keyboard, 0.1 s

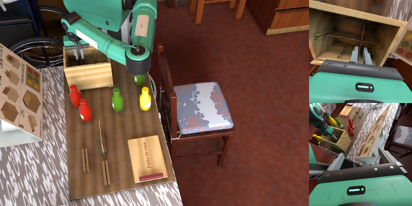R -701 904 1179, 52 64 -56, -74 2 -67, 110. L -341 1117 1141, 0 100 1, -98 0 -19, 16. Base. Camera 1281, 2 79 61, 100 -2 0

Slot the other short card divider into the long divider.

L> d3 r13 s10 k1
